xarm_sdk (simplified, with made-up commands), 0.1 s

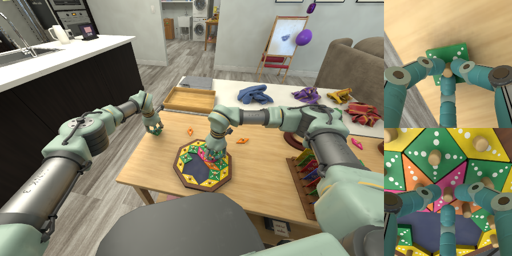R 455 -196 46, -1 2 -100, -100 6 1, 18, tips 0 -17 146, 15 8 146, -15 8 147. L 711 74 38, 24 -5 -97, -32 -95 -3, 8, tips 0 12 146, 10 -6 146, -10 -6 146. Base. Head -12 43. Camera 109 -19 584, 71 -15 -68, -21 -98 0
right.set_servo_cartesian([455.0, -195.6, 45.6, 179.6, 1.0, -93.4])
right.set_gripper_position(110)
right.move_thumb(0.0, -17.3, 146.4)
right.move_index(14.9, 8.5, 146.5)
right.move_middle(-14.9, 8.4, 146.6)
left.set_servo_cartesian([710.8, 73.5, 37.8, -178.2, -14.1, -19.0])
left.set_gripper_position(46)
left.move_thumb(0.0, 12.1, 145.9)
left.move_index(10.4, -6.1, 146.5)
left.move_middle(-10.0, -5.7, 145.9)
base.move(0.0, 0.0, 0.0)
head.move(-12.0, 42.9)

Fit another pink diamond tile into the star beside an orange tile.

right.set_servo_cartesian([446.6, -216.7, 81.1, 179.5, 1.0, -93.9])
right.set_gripper_position(117)
right.move_thumb(0.0, -17.8, 146.3)
right.move_index(15.6, 8.9, 146.5)
right.move_middle(-15.3, 8.9, 146.6)
left.set_servo_cartesian([704.5, 70.5, 71.1, -178.2, -14.0, -17.5])
left.set_gripper_position(0)
left.move_thumb(0.0, 6.9, 143.3)
left.move_index(2.3, -1.8, 142.0)
left.move_middle(-3.4, -2.0, 142.7)
